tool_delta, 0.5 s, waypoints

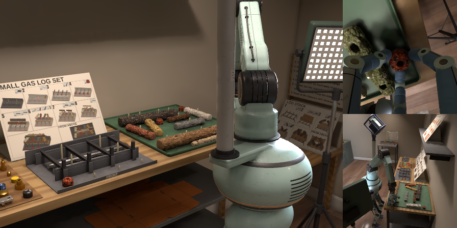R 321 609 1800, 6 99 11, 97 -4 -22, 31, tips 0 -23 147, 21 12 148, -20 12 148. Base. Camera 636, 1 30 95, 100 -3 0

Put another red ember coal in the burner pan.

R500501483500500499483t500507496i490494494m510494494
